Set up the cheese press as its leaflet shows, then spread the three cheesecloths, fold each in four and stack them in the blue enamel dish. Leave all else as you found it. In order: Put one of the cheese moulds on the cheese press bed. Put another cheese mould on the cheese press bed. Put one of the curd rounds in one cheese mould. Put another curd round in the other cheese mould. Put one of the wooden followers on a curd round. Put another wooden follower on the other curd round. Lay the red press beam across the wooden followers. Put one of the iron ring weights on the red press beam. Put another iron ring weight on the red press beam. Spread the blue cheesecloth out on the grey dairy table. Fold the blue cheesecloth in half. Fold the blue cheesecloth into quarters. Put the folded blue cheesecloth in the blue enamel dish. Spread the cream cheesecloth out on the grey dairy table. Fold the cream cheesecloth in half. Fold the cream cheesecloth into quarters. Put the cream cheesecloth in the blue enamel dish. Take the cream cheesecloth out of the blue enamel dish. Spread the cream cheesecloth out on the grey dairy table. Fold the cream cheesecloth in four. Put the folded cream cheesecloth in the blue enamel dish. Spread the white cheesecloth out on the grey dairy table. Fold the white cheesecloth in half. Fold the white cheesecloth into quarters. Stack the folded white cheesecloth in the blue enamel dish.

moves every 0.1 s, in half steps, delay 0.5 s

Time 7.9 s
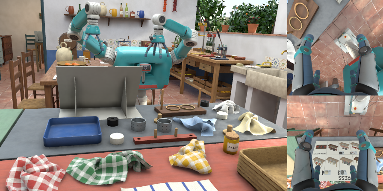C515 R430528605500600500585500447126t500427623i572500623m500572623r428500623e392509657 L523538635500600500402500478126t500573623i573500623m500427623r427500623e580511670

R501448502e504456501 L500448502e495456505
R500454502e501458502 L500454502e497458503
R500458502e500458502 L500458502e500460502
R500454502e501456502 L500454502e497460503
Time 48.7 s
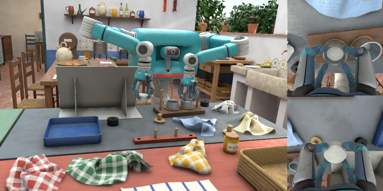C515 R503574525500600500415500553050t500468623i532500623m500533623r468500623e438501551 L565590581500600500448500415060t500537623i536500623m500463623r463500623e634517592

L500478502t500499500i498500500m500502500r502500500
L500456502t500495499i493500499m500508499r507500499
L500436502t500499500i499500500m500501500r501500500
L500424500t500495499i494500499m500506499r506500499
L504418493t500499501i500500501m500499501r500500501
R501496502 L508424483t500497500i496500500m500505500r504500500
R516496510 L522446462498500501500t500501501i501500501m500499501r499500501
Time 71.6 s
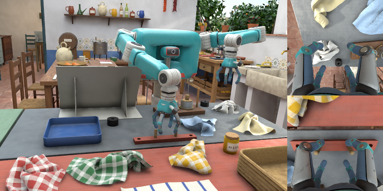C515 R527599485500600500415500553066t500459623i539500623m500539623r461500623e490529546 L616562575500600500448500415079t500547623i546500623m500454623r453500624e669500624

R499506504e522512512
Re507504504
hold
R500498502
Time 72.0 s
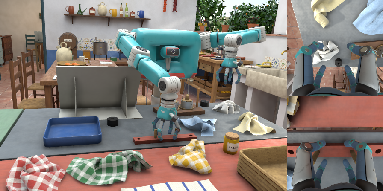C515 R528606486500600500415500553068t500459623i540500623m500541623r459500623e498534549 L616562575500600500448500415079t500547623i546500623m500454623r453500624e669500624

Rt500504500i496500500m500496500r504500500
Rt500505500i495500500m500495500r505500500
hold
Rt500505500i495500500m500495500r505500500
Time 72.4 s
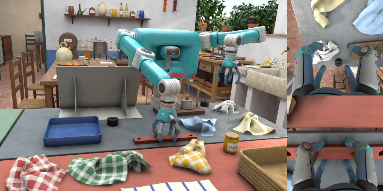C515 R528607486500600500415500553069t500459623i541500623m500542623r459500623e501535551 L616562575500600500448500415079t500547623i546500623m500454623r453500624e669500624

Rt500505500i495500500m500495500r505500500
Rt500505500i495500500m500495500r505500500
Rt500505500i495500500m500495500r505500500
Rt500499500i500500501m500495500r500500501
Rt500505498i493500498m500493498r507500498
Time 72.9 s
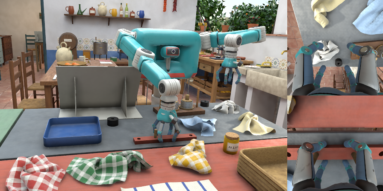C515 R528607486500600500415500553060t500464623i537500623m500537623r463500623e501536551 L616562575500600500448500415079t500547623i546500623m500454623r453500624e669500624

Rt500514495i480500493m500481493r520500493
Rt500523491i469500486m500471487r531500486
Rt500523491i468500485m500469485r531500485
R500496502m500470486r530500486
hold
Ri470500486
hold
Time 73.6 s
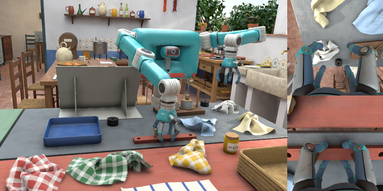C515 R528607486500600500415500553048t500469622i531500622m500531622r469500622e501536551 L616562575500600500448500415079t500547623i546500623m500454623r453500624e669500624

hold
R500478500e460482478
R500460500e436464468
R496438501
R500428508
R505420514
R509424523
R514434536
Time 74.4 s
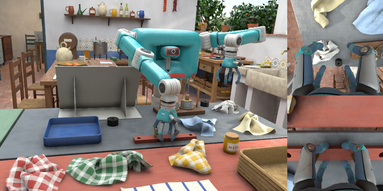C515 R528605486500600500415500553047t500470622i531500622m500530622r469500622e494532548 L617562575500600500448500415079t500547623i546500623m500454623r453500624e669500624

R521444548502498500500
R529456559500496500500
R532464561500496498500
R532468563500496498500
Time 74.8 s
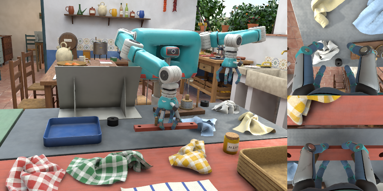C515 R528590487500600500415500553047t500470622i531500622m500530622r469500622e483520543 L616562575500600500448500415079t500547623i546500623m500454623r453500624e669500624

R532466563502496500500
R534466564502496500500
R534468564500496500500
R532468563
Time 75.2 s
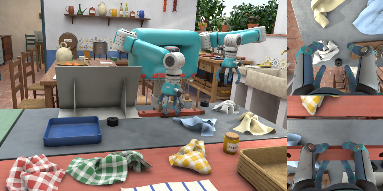C515 R534580498500600499414500551047t500470622i531500622m500530622r469500622e477512542 L616562575500600500448500415079t500547623i546500623m500454623r453500624e669500624

R530468563500498500500
R532466563500496500500
R531468565
R529470565502496499500
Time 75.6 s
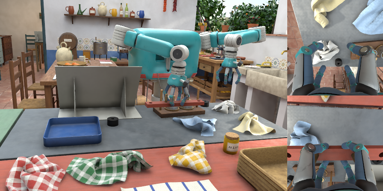C515 R541573511500600500413500548047t500470622i531500622m500530622r469500622e476507543 L616562575500600500448500415079t500547623i546500623m500454623r453500624e669500624

R527472566502496499500
R524472570500496500500
R522476571
R517480572500498500500
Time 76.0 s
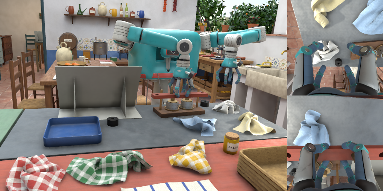C515 R548567525500600499411500546047t500470622i531500622m500530622r469500622e479502543 L616562575500600500448500415079t500547623i546500623m500454623r453500624e669500624

R515484574
R508486576
R504490577
R497496578
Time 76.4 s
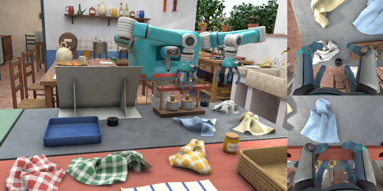C515 R553562539500600500410500544047t500470622i531500622m500530622r469500622e482499544 L616562575500600500448500415079t500547623i546500623m500454623r453500624e669500624

R496498575
R495498571
R497498563e518484509
R496498549e513490505
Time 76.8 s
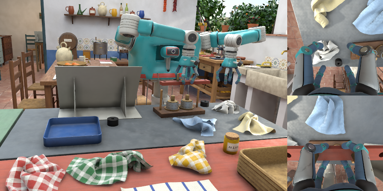C515 R556559555500600500410500543047t500470622i531500622m500530622r469500622e485496545 L616562575500600500448500415079t500547623i546500623m500454623r453500624e669500624

R498498534e513494505
R497498520e506500501
hold
hold
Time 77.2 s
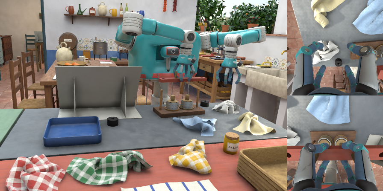C515 R556560570500600500410500543047t500470622i531500622m500530622r469500622e489493547 L616562575500600500448500415079t500547623i546500623m500454623r453500624e669500624

hold
hold
R500516502
R500538502
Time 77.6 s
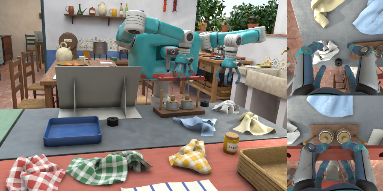C515 R555560576500600500410500543047t500470622i531500622m500530622r469500622e490493547 L616562575500600500448500415079t500547623i546500623m500454623r453500624e669500624

R500548502
R500542502
R500524502t500521491i470499485r530499486
R500506502
Ri470499485r530499486
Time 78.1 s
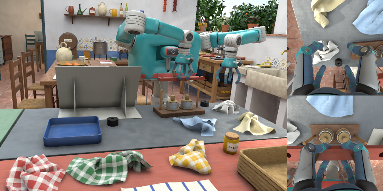C515 R555563576500600500410500544047t500470622i531500622m500530622r469500622e491495547 L616562575500600500448500415079t500547623i546500623m500454623r453500624e669500624

Ri470499486r530499486
Ri470499486r530499486
R500498502i470499486r530499486
R500502502i470499485r530499486
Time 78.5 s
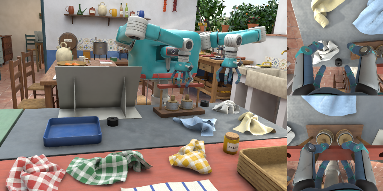C515 R555570576500600500410500543047t500470622i531500622m500530622r469500622e492499546 L616562575500600500448500415079t500547623i546500623m500454623r453500624e669500624

R500506502i470499485r530499486
R500506502i470499486r530499486
R500506502i470499486r530499486
R500506502i470499486r530499486
R500504502i470499486r530499486
R500502502i470499485r530499486
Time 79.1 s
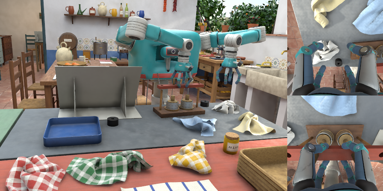C515 R555571576500600500410500543047t500470622i531500622m500530622r469500622e492500546 L616562575500600500448500415079t500547623i546500623m500454623r453500624e669500624

Ri470499485r530499486
Ri470499486r530499486
Ri470498486r530498486
Ri470498486r530498486
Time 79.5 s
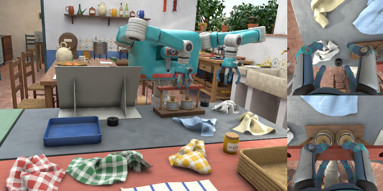C515 R555573576500600500410500544047t500470622i531500622m500530622r469500622e492501546 L616562575500600500448500415079t500547623i546500623m500454623r453500624e669500624

Ri470498486r530498486
R500500502i470498486r530498486
R500506502i470498486r530498486
R498512501i470498486r530498486
R498516501i470498486r530498486
R500518502i470498486r530498486
R500518502i470498486r530498486
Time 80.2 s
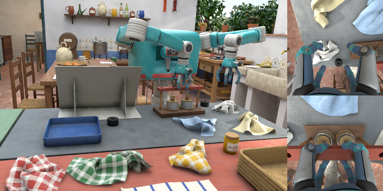C515 R555574576500600500410500543047t500470622i531500622m500530622r469500622e492501546 L616562575500600500448500415079t500547623i546500623m500454623r453500624e669500624

R500516502i470498486r530498486
R500514502i470498486r530498486
R500510502i470498485r530498486
R500506502i470498485r530498486
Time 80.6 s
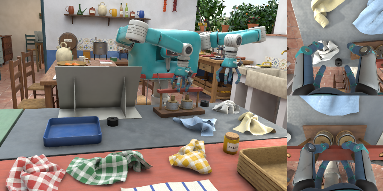C515 R555578576500600500410500543047t500470622i531500622m500530622r469500622e493504546 L616562575500600500448500415079t500547623i546500623m500454623r453500624e669500624

Ri470498486r530498486
Ri470498486r530498486
Ri470498486r530498486
Ri470498486r530498486
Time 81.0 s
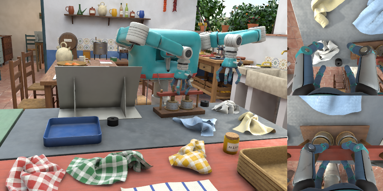C515 R555581576500600500410500543047t500470622i531500622m500530622r469500622e493506546 L616562575500600500448500415079t500547623i546500623m500454623r453500624e669500624

R500500502t500516494i476499490m500477491r523499490
Rt500506499i491499498m500492498r508499498
Rt500499500i501500500m500501500r499500500
Rt500498500i502500500m500502500r498500500
Rt500497500i503500500m500503500r497500500
Rt500496500i503500500m500503500r497500500
Rt500491500i509500500m500508500r492500500
Ri509500500m500508500r492500500
Rt500495500i506500500r494500500
Rm500503500
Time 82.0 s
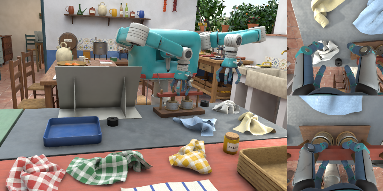C515 R555582576500600500410500544053t500467623i534500623m500533623r466500623e494506546 L616562575500600500448500415079t500547623i546500623m500454623r453500624e669500624

hold
hold
R500476502t500495501i505500501m500505501r495500501 L498502508502500500500
R498450501 L495508513
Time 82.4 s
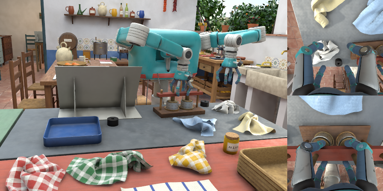C515 R555582576500600500410500544069t500459623i542500623m500541623r459500623e494506546 L616562575500600500448500415079t500547623i546500623m500454623r453500624e669500624

R500426500t500496500i504500500 L491514518504500501500
R499412498m500502500r498500500 L488518522504500501500
R489414485 L488520524503500503500
R479426468500502500500e460454503 L488520524503500503500
R466454446500504500500 L488518524506500501500
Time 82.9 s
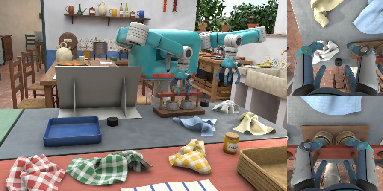C515 R555577576500600500410500544076t500455623i545500623m500545623r455500623e493504546 L616563576500600501448500415079t500547623i546500623m500454623r453500624e669501624

R456482429500506500500 L488520524506500501500
R449500422502506500500 L488520524503500503500e500506500
R449504422500506500500 L488520524503500503500
R446504425500506502500 L488518524504500501500
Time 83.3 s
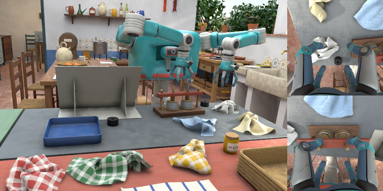C515 R553560573500600500410500544079t500454623i546500623m500546623r453500623e487493546 L614568581498600504448502415079t500547623i546500623m500454623r453500624e670503624

R444504426500506502500 L488520524506500501500
R439506431500506500500 L488520524505500503500
R433508436498506500500 L488520524503500503500
R427510445 L487520526504500501500
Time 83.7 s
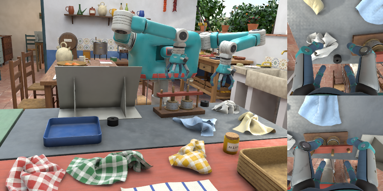C515 R543559556500600501412500548079t500454623i546500623m500547623r453500623e472494545 L611573586497600507448504415079t500547623i546500623m500454623r453500624e670505624

R421512452 L487520526506500501500
R417514459500500500500 L488520524507500504500
R415514467 L490518524505500503500
R414514473 L489518526
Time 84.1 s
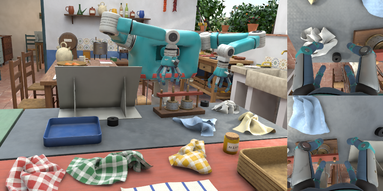C515 R530560541500600500414500552079t500454623i546500623m500547623r453500623e458496546 L609578591495599511448507415079t500547623i546500623m500454623r453500624e670508624

R412514474e435500531 L489518528502500500500
R411516476e438498534 L489516528
R411514478 L489516528
R411516478 L491516529
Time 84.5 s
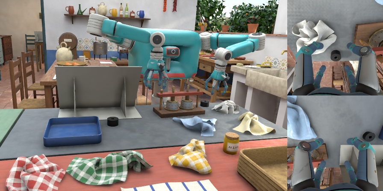C515 R512564532500600500415500552079t500454623i546500623m500547623r453500623e443498550 L606582596493599515448509415079t500547623i546500623m500454623r453500624e670511623

R411516476 L491516529
R415524479 L491514529
R419534484 L491514529
R435554494 L491514529
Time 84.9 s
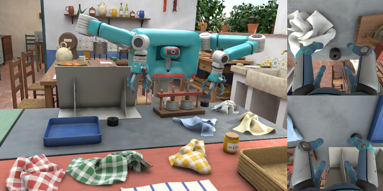C515 R493568526500600500415500552079t500454623i546500623m500547623r453500623e429499557 L604587602493598516448510415079t500547623i546500623m500454623r453500624e670514624

R456570504 L491514529
R477574511 L491514527e500512500
R492570517 L492512523e499508498
R498556516 L495508519
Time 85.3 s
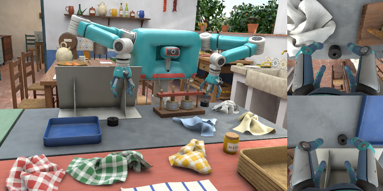C515 R475574521500600500415500552079t500454623i546500623m500547623r453500623e419500564 L602590608493598516448510415079t500547623i546500623m500454623r453500624e671517624

R499540512 L496504516
R501518506 L498502508
hold
hold
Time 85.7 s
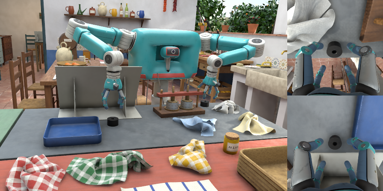C515 R468589523500600500415500552079t500454623i546500623m500547623r453500623e417506565 L601594613493598516448510415079t500547623i546500623m500454623r453500624e671520624

hold
hold
R498506500 L500506502
R498514500e505500495 L500516502
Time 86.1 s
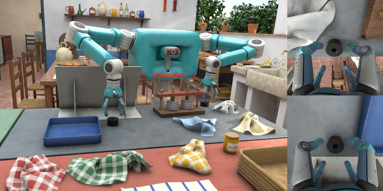C515 R468595524500600500415500552079t500454623i546500623m500547623r453500623e418508564 L600595615493598516448510415079t500547623i546500623m500454623r453500624e671521624

R498524500 L500526502
R500528498 L502530500
R500530500 L502530500
R498526500 L500528502
R498520500 L500522502
R498514500 L501514502
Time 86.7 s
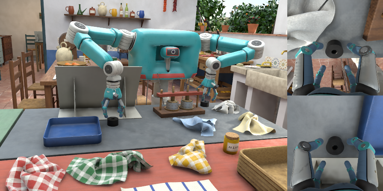C515 R468598524500600500415500552079t500454623i546500623m500547623r453500623e419509563 L600598615493598516448510415079t500547623i546500623m500454623r453500624e670524624

R500506500 L500506502
hold
hold
hold
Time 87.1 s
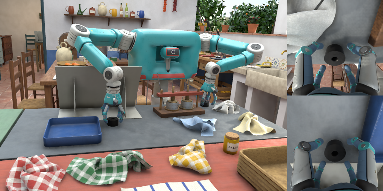C515 R468604523500600500415500552079t500454623i546500623m500547623r453500623e420512562 L600605615493598516448510415079t500547623i546500623m500454623r453500624e670528624

Rt500505500i495500500m500495500r505500500 Lt500495500i495500500m500505500r504500500
hold
Rt500505500i495500500m500495500 Lt500495500i495500500m500505500r504500500
Rt500505500i495500500m500495500r505500500 Lt500495500i495500500m500505500r505500500
Rt500505500i495500500m500495500r505500500 Lt500495500i495500500m500505500r505500500
Rt500505500i495500500m500495500r505500500 Lt500495500i495500500m500505500r505500500
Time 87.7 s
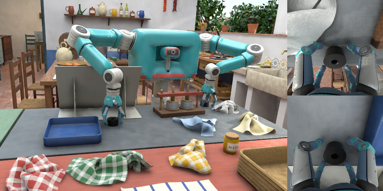C515 R468606523500600500415500552078t500454623i546500623m500546623r454500623e420513561 L600606615493598516448510415078t500546623i546500623m500454623r454500624e670529624

Rt500505500i495500500m500495500r505500500 Lt500495500i495500500m500505500r505500500
Rt500505500i495500500m500495500r506500500 Lt500495500i495500500m500505500r505500500
Rt500505500i495500500m500495500r506500500 Lt500495500i495500500m500505500r506500500
Rt500505500i495500500m500494500r506500500 Lt500494500i495500500m500505500r506500500
Rt500501500i495500500m500494500r506500500 Lt500494500i495500500m500505500r506500500
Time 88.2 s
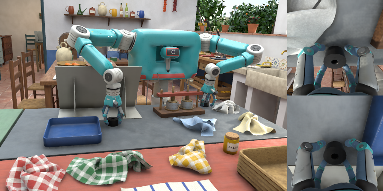C515 R468605523500600500415500552064t500462623i539500623m500539623r461500623e420513561 L600606615493598516448510415064t500538623i539500623m500461623r460500624e670529624

Rt500499500i495500500m500494500r501500500 Lt500497500i495500500m500499500r506500500
Rt500505499i494500499m500493498r508500498 Lt500494498i493500498m500507498r508500497
Rt500517494i479500492m500479491r523500491 Lt500484494i478500492m500523492r523500491
Rt500527488i467500483m500466482r536500481 Lt500475488i466500482m500536483r535500482
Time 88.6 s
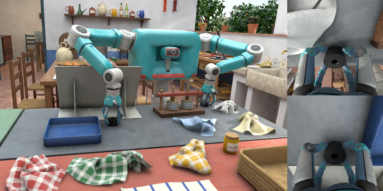C515 R468605523500600500415500552053t500467623i534500623m500534623r467500624e420513561 L600606615493598516448510415053t500533623i534500623m500466623r465500624e670529624

Rt500528486i463500479m500463478r539500478 Lt500473486i463500479m500538479r538500478
Ri464500480m500463479r538500479
Rt500527487 Lr537500479
Lm500537480
hold
